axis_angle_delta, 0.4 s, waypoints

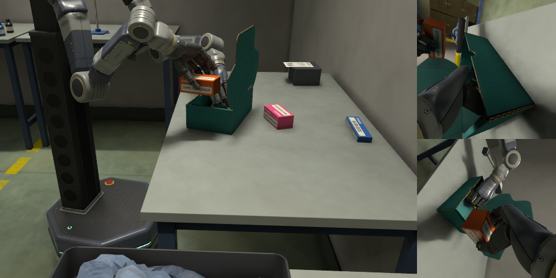R 520 -267 963, 61 -8 -79, 13 99 0, 49, tips 15 12 124, 20 76 125, 4 75 125, -13 75 121, -28 90 109. L 565 -91 824, 54 -7 -84, 13 99 0, 49, tips 16 -15 124, 21 -79 125, 4 -79 126, -12 -73 122, -28 -90 109. Base. Camera 793 -1307 1299, -21 88 -44, 97 24 1

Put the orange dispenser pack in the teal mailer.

right position: 0.0 -0.1 0.0; gripper: 3.5; thumb: -0.1 1.9 -0.2; index: 0.1 -1.0 -0.2; middle: 0.0 -0.6 -0.2; ring: 0.0 -0.2 0.0; little: 0.0 0.0 0.0
left position: 0.0 0.0 -0.2; gripper: 5.5; thumb: 0.0 0.4 0.0; index: 0.0 -0.4 0.0; middle: 0.0 -0.4 0.0; ring: 0.0 -0.4 0.0; little: 0.0 -0.4 -0.2
base: 0.0 0.0 0.0
